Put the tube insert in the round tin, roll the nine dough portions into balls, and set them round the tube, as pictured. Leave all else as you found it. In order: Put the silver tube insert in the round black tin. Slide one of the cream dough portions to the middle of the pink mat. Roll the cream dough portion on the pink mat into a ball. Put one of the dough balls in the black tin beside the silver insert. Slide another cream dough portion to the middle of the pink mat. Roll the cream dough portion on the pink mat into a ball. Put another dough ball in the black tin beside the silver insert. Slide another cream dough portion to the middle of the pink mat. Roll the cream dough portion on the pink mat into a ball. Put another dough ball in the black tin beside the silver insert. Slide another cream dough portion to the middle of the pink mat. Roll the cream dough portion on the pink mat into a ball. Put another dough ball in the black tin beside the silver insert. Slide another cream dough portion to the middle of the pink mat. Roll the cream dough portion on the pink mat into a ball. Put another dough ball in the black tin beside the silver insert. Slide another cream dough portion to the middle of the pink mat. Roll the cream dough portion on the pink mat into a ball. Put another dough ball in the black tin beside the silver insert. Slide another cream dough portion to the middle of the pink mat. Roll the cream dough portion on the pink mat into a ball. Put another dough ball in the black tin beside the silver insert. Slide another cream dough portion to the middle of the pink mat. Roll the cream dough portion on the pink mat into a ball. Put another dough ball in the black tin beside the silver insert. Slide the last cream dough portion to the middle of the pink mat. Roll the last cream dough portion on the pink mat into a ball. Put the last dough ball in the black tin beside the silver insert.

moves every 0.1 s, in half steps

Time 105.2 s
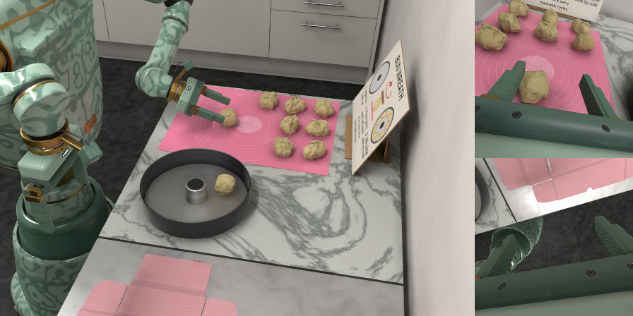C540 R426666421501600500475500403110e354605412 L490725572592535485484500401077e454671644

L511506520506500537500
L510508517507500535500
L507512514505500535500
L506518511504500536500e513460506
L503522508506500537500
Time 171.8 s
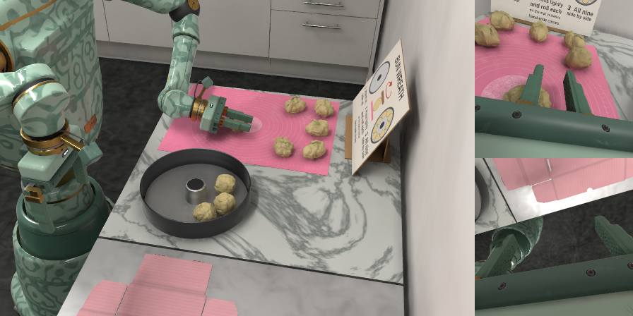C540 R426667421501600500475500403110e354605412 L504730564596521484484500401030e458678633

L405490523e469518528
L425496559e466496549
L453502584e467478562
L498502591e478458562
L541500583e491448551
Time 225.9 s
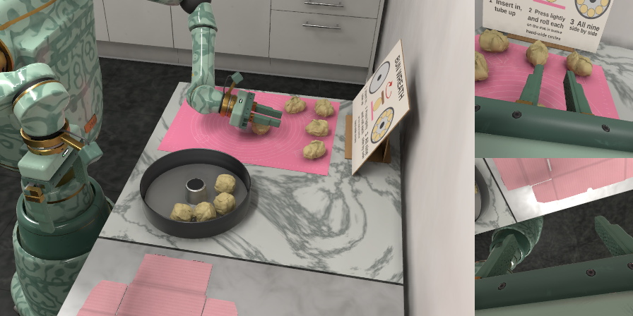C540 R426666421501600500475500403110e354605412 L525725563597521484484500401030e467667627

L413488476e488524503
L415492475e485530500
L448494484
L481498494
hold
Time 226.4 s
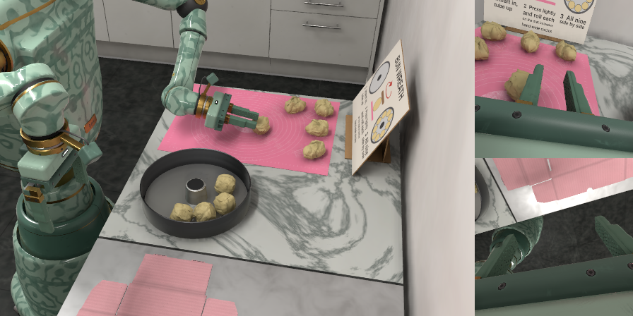C540 R426666421501600500475500403110e354605412 L511724559597521484484500401030e464672627

hold
L500500500500500500540
L500500500500500500540
L500498500500500500539
hold
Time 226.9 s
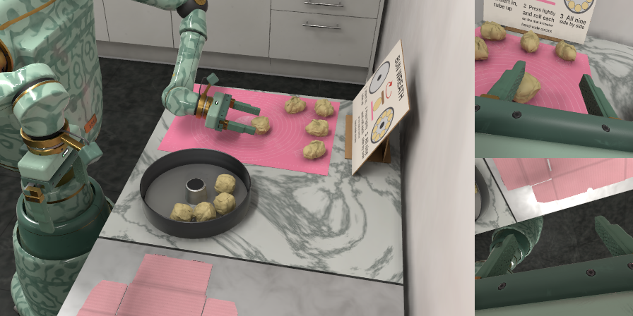C540 R426667421501600500475500403110e354605412 L511724559597521484484500401078e464672627

L501500503499500502500
L506502511503500514500
L510504522505500528500
L511504526507500535500
L511504526506500537500
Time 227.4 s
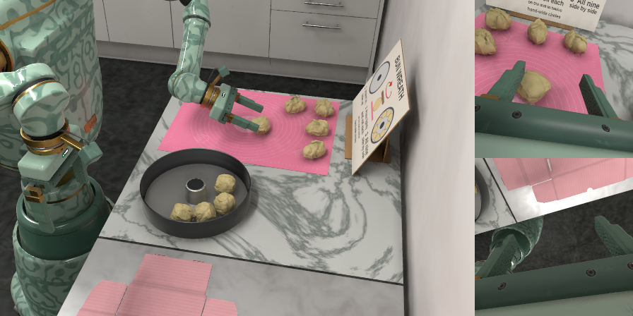C540 R426666421501600500475500403110e354605412 L513725564590541486484500401078e466665632

L509506524506500537500
L508508521506500537500e509448515
L507512518506500537500e510452507
L506516516506500537500e508460501
L504522511507500535500e509468493
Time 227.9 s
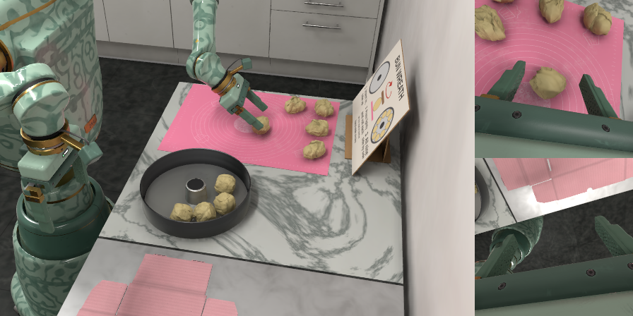C540 R426666421501600500475500403110e354605412 L515728569571570488484500401078e468652635

L502526505507498535500e513472484
L499530502506498537500
L499532502506500537500
L497530501505500535500
L497524501504500530500
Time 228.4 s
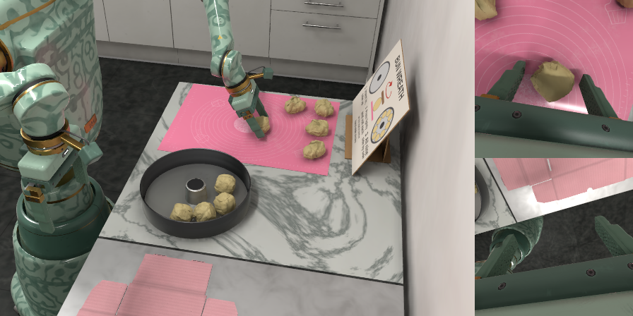C540 R426667421501600500475500403110e354605412 L515736569547588492484500401078e471646630

L497514501503500519500
L500504500501500507500
hold
hold
L500498500500500500464
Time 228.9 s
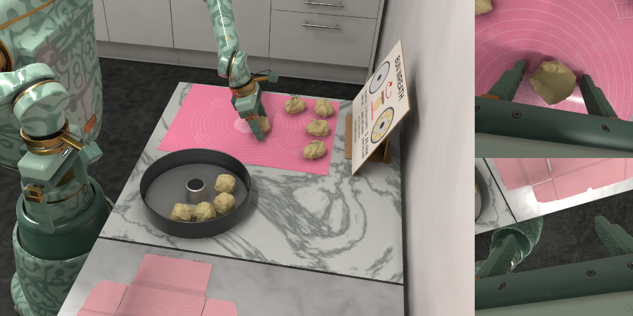C540 R426666421501600500475500403110e354605412 L515738569539592494484500401078e472646627

hold
hold
hold
L496496498
L489478489500504500500
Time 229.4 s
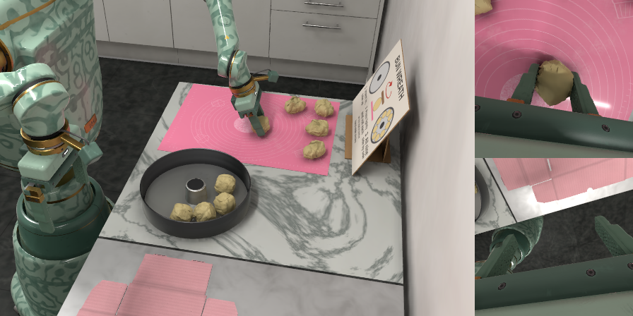C540 R426666421501600500475500403110e354605412 L515738569539592494484500401042e472645627

L482458475500510500500
L467446455500518500500
L453444436500526500500
L445448424500528500500e513464471
L442458421500528500500
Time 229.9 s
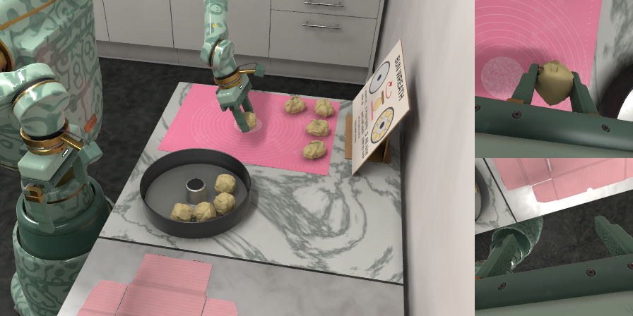C540 R426667421501600500475500403110e354605412 L504724553537592486464500407042e474638624

L439470419500528500500
L438482417500530500500
L437490414499530502500
L435494413499528502500
L436496416500528500500
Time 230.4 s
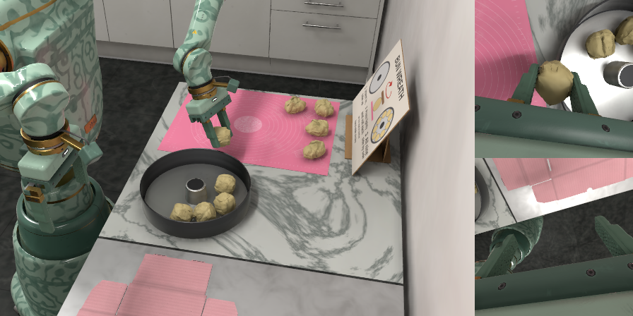C540 R426667421501600500475500403110e354605412 L487720530531592477440500420042e478636608

L434498415500528500500
L435496413499528502500
L436496416499528502500
L435496413498528499500
L434496415498528499500
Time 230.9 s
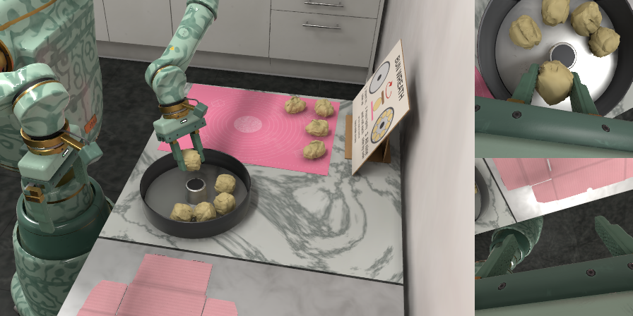C540 R426667421501600500475500403110e354605412 L469720506524592469421500439042e478637587

L436496416500528500500
L439502419500528500500
L450532435497522501500
L464558456497516501500
L483566480
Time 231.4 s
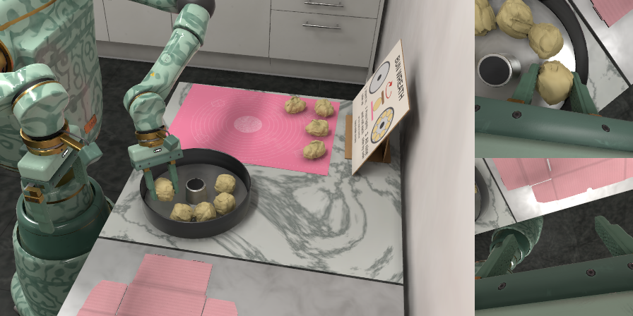C540 R426667421501600500475500403110e354605412 L456726489517592465410500456042e472645569

L497558497
L501542503
L501526503
L499512502
hold
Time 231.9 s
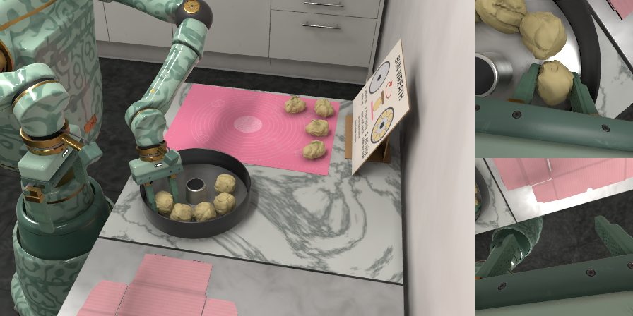C540 R426666421501600500475500403110e354605412 L455736488517592465410500456042e471653567

hold
L499498502500500500514
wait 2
L500500500
L500498500
L500486500
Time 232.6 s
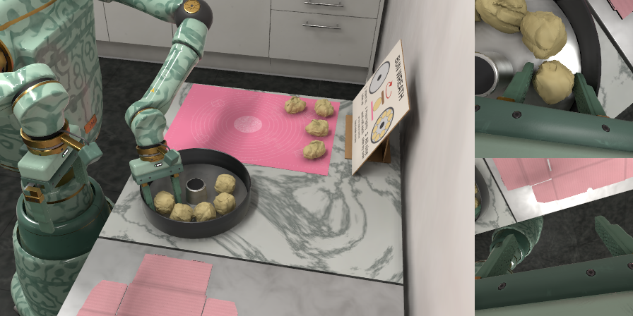C540 R426667421501600500475500403110e354605412 L455736488517592465410500456056e471653567

L500472500
L500458500
L500448500
L499444502
L499448502
